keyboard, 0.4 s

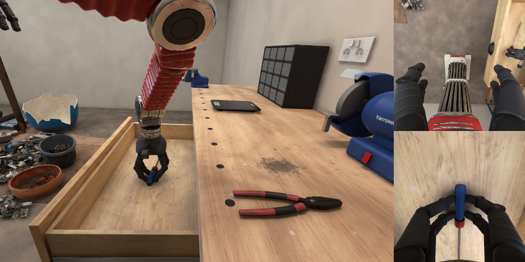R -129 394 556, 0 100 0, -100 0 -3, 16, tips 19 -14 147, 18 18 146, -18 17 146, -18 -16 146. L -549 -36 556, 0 100 0, 100 0 4, 126, tips 18 74 147, 18 -74 147, -18 -74 147, -18 74 147. Camera 1130, 2 38 93, 100 -5 0

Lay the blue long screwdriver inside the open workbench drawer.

R> a1 r2 z3 thumb 0 -7 2 index 0 9 2 middle 0 9 2 ring 0 -9 2
